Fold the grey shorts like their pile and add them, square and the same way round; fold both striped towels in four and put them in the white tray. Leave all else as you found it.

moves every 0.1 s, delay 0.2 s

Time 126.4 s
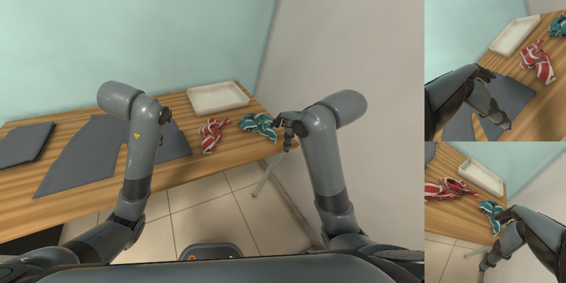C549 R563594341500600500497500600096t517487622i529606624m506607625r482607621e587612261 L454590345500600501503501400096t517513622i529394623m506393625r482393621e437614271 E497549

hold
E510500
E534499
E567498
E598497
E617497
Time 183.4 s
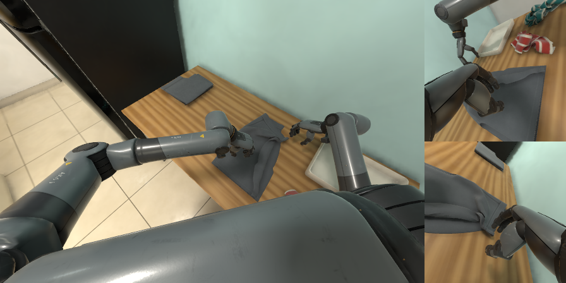C558 R607643349501600495455505589043t517517623i526576625m506576624r485576621e596606244 L530635320500600500400501492030t517477623i526431624m506430624r485430621e422585290 E488558

R509500515502499501500
R506500510502500500500
hold
hold
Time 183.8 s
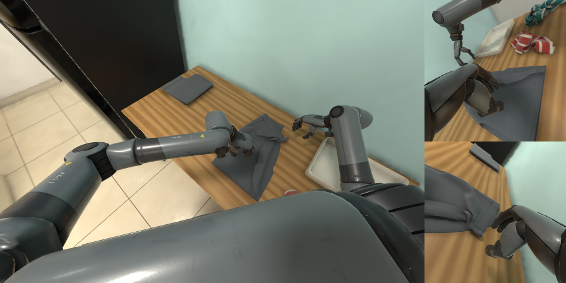C558 R612643357500600499454501589043t517517623i526576625m506576624r485576621e598605252 L530635320500600500400501492030t517477623i526431624m506430624r485430621e422585290 E488558

hold
R500500500
R500500500 Lt500498500i500502500m500502500r500503500
R497500499 L501500500500501500500t500496500i500504500m500504500r500506500
R493500497499499500500 L502500499m500505500
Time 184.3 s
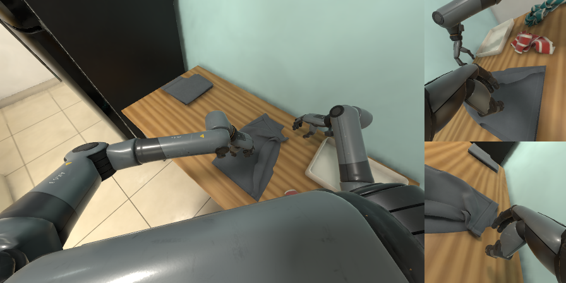C558 R613643357500600500454500589043t517517623i526576625m506576624r485576621e598605253 L530635321500600500400501492030t517477623i526431624m506430624r485430621e422585290 E488558

R487500495498499499500 L503500497500502500500i500504500m500505500r501506500
R482500494498499498500 L504501496500504500500t500497500i500504500m500505500
R477499493498498498500 L506502495500505500500i500504500
R474500492497497498500 L507503494500506500500t500497500
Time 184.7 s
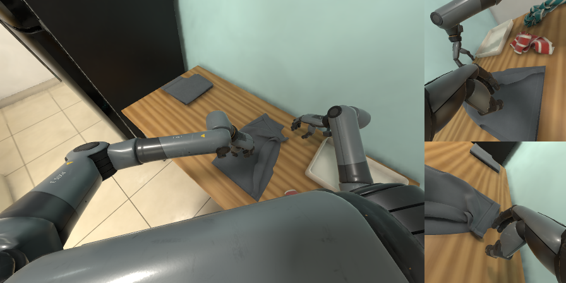C558 R608643356501600498453503588043t517517623i526576625m506576624r485576621e597605251 L531635320500600500400500495021t517473623i525435624m506436624r486436621e423585290 E488558

R473501491496497498500 L507505494500506500500t500497500
R471501491496498498500 L507506494500506500500t500499500i500499500
R472500491496498498500e493505497 L508507494500507500500t500493498i500504499m500503499
R473501491496497498500 L507508495500507500500t500500501i500500501m500500501
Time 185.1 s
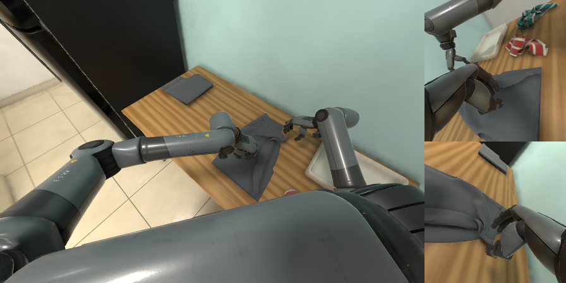C558 R599644353504600494451508587043t517517623i526576625m506576624r485576621e596606249 L534637318500600500400500503016t517470623i525438624m506438624r486438621e425584291 E488558

R475502492496497498500 L506508495500506500500t500495499i500503499m500501500
R476502492495497498500 L506509495500506500500t501486495i499508497m500504498
R478502493496497497500 L506510495500507500500t500501501i500499500m500499500
R479503494496497497500 L506511496500507500500
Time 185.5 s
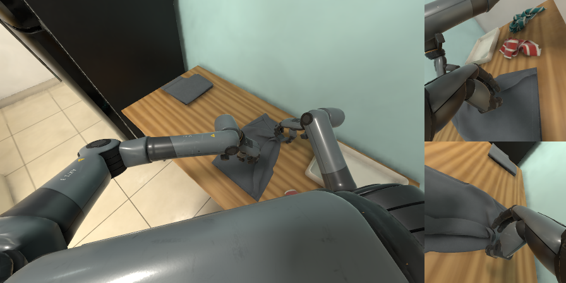C558 R585644348509599487447516584043t517517623i526576625m506576624r485576621e594608248 L537641315500600500401500514010t517466623i525440624m506439625r486438621e430585292 E488558

R480503494496498498500 L505511496500507500500t499509503
R482503494496498498500 L504511496500506500500
R484504494496497498500 L504512497500506500500
R485504495496497498500 L504513496500507500500
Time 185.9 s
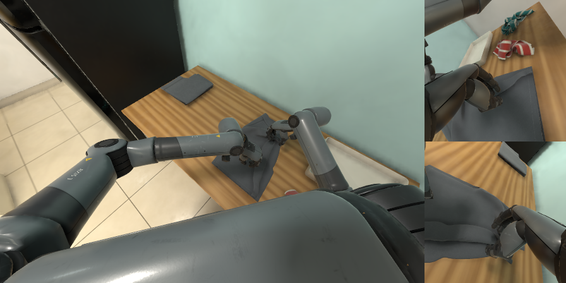C558 R578645346513598482445522581043t517517623i526576625m506576624r485576621e593608249 L539645313500600500403500523012t517467624i525439624m506439625r486438621e433585293 E488558

R487504496496497498500 L503513497500507500500
R489505497497497498500 L502513498500506500500
R491508497498499498500 L502512498500505500500
R492510496 L502512498501503500500
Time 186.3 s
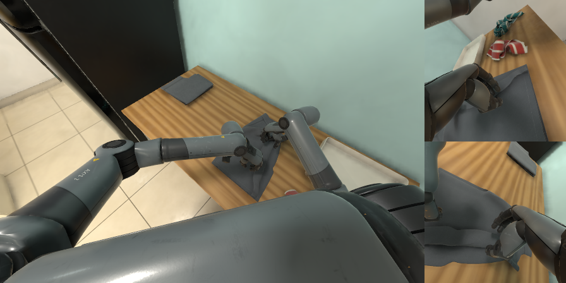C558 R571647343517596476442529576043t517517623i526576625m506576624r485576621e593609251 L541651312500600500406500534013t517468623i525439625m506438625r486438621e438587292 E488558

R493514497 L502513498
R494517497 L501513498500500500500
R496517498 L501512499
R497516498 L501512499
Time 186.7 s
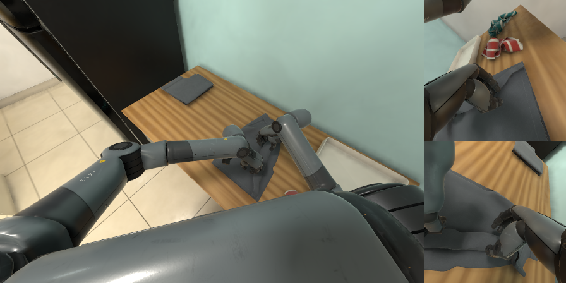C558 R567652342519595475443531576043t517517623i526576625m506576624r485576621e592609251 L542656311500600501407500538013t517468623i525439625m506438625r486438621e440588292 E488558

R497513499 L500510499
R498510499 L500507500
R499506499 L500504500
R499504499 L500503500
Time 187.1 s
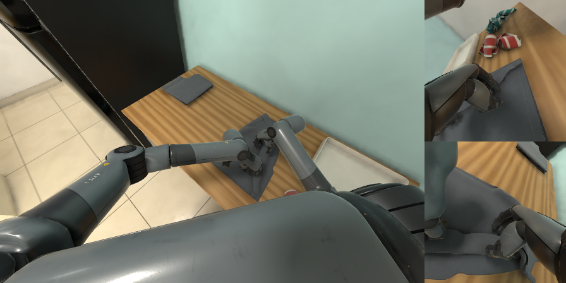C558 R566659341519595475443531576043t517517623i526576625m506576624r485576621e590610249 L542662311500600500407500538013t517468623i525439625m506438625r486438621e442590290 E488558

L500502500
hold
hold
R501500499 L501500499
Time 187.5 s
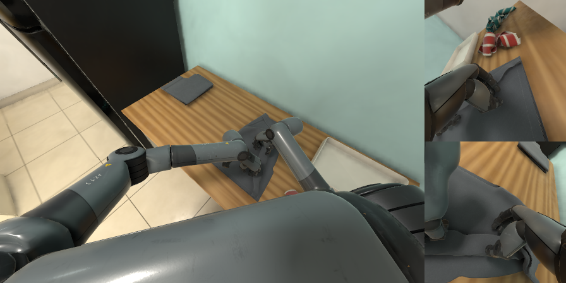C558 R566661341519595475443531576043t517517623i526576625m506576624r485576621e590611249 L542663311500600500407500538013t517468623i525439625m506438625r486438621e442590290 E488558

R503501498 L502500497
R505501496 L504500496
R506500495 L506499495
R506500494 L506500494
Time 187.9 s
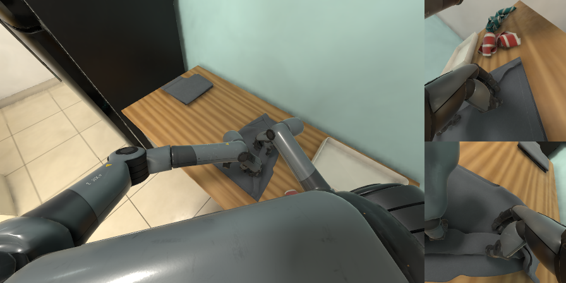C558 R567661340519595475443531576043t517517623i526576625m506576624r485576621e590610248 L543663310500600500407500538013t517468623i525439625m506438625r486438621e443591290 E488558

R507500493 L506500494
R507500494 L506500495
R507500494 L506500495
R507500493 L506500494
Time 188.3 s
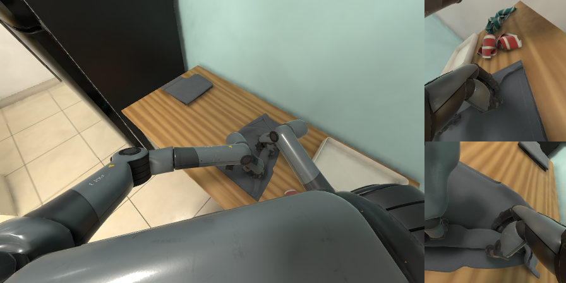C558 R570661337519595475443531576043t517517623i526576625m506576624r485576621e591609245 L546663308500600500407500538013t517468623i525439625m506438625r486438621e445591289 E488558

R506500494 L506500494e504498502
R506500494 L506500495
R506500494 L505500495
R505499496 L504500496
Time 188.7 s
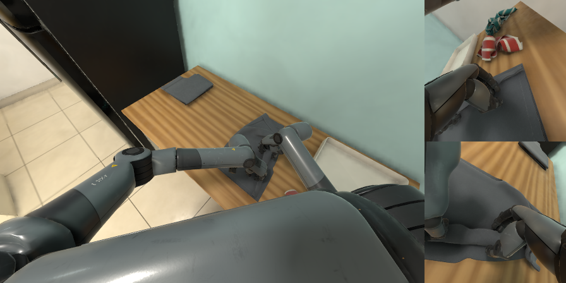C558 R572661335519595475443531576043t517517623i526576625m506576624r485576621e592609243 L549663305500600500407500538013t517468623i525439625m506438625r486438621e446591289 E488558

R504499497 L503499497
R502500498
hold
hold
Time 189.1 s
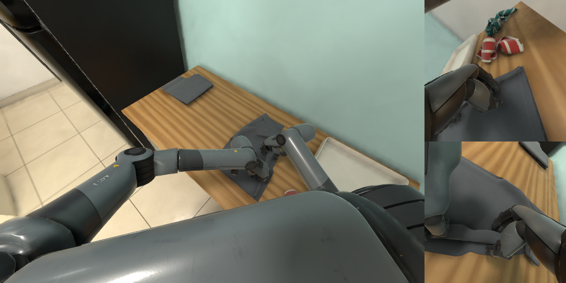C558 R574661333519595475443531576043t517517623i526576625m506576624r485576621e593608240 L550663304500600500407500538013t517468623i525439625m506438625r486438621e447591289 E488558

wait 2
R501500498 L501500499
R504500496 L503500497
R507500494 L505500495
R509500492 L506500494
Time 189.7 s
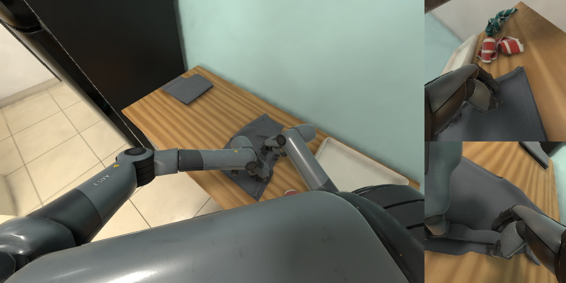C558 R575661332519595475443531576043t517517623i526576625m506576624r485576621e593607239 L551663303500600500407500538013t517468623i525439625m506438625r486438621e448591289 E488558

R510500491 L507500494
R510499490e499498490 L507500493e506495503
R510500490 L507500493e506492505
R511500490 L507499493e507493505
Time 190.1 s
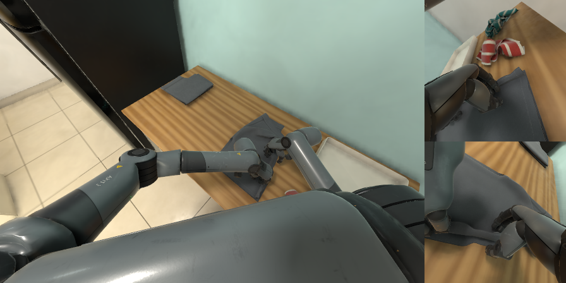C558 R579661328519595475443531576043t517517623i526576625m506576624r485576621e594606235 L554663300500600500407500538013t517468623i525439625m506438625r486438621e450590289 E488558

R511500490 L507499493
R511499491 L508498493
R510499490 L508498493
R510498491 L507498493
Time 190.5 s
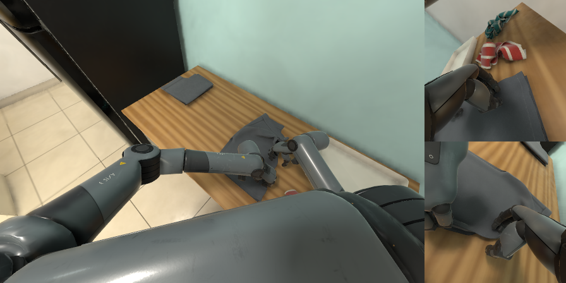C558 R583661325519595475442531576043t517517623i526576625m506576624r485576621e594605232 L556663298500600500407500538013t517468623i525439625m506439625r486438621e452589290 E488558

R510497491 L506498494
R509497492 L506497494
R507497494 L505497496
R504498496 L503498497
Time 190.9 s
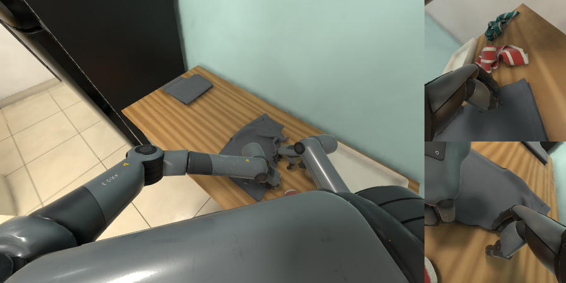C558 R588660321519595475442531576043t517517623i526576625m506576624r485576621e595603228 L560662295500600500407500538013t517468623i525439625m506438625r486438621e454589290 E488558

hold
hold
R500500500 L500500500
hold
hold
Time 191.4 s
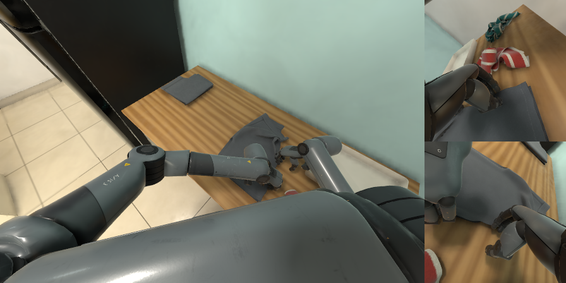C558 R590660319519595475442531576043t517517623i526576625m506576624r485576621e596602226 L561661294500600500407500538013t517468623i525439625m506438625r486438621e455589290 E488558

R500498499 L500497500
R501496499500500501500 L499493500
R501494499 L497487500500498500500
R501491499501501501500 L496483500500497500500
R502488499502501501500 L494480500500496500500
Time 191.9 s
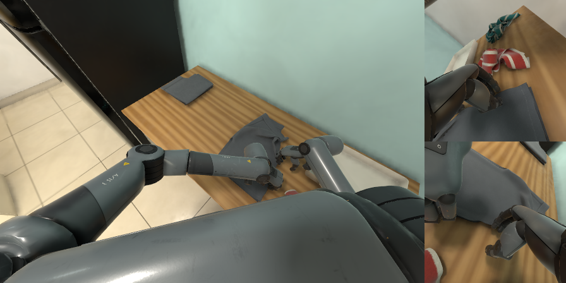C558 R590658319518595475442530576043t517517623i526576625m506576624r485576621e596601225 L560658294500600500407500537013t517468623i525439625m506438625r486438621e454588291 E488558

R503486499502501501500 L492478502500495500500
R503486500502501501500 L490481505500493500500
R503487501502502502500 L488485508500491500500
R503490502502502502500 L484487512499491500500
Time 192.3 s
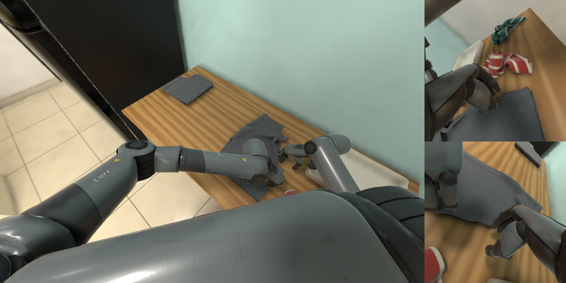C558 R591652319516596478443527578043t517517623i526576625m506576624r485576621e596600223 L557649295500600501404500529013t517468623i525439625m506438625r486438621e447586293 E488558

R504492503502501502500 L480488516499490500500
R504494506502501502500 L476489520500490500500
R504495508503502502500 L474490522500490500500
R504496510503502501500 L471492524500490500500
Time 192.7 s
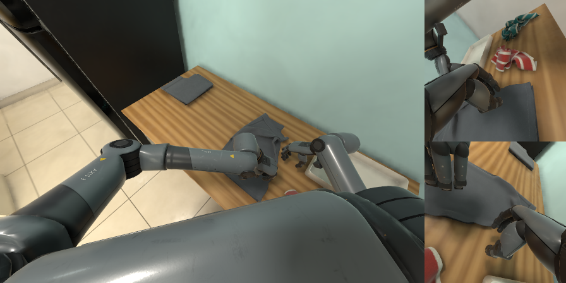C558 R592649320513597481444523579043t517517623i526576625m506576624r485576621e596600223 L550644301500600500401500516013t517468623i525439625m506438625r486438621e440586293 E488558

R505497512503502501500 L470492526500490500500
R506497514503502502500 L469493526500490501500
R506496515503501502500 L469493527500490501500
R506497517502501502500 L469494527500490500500
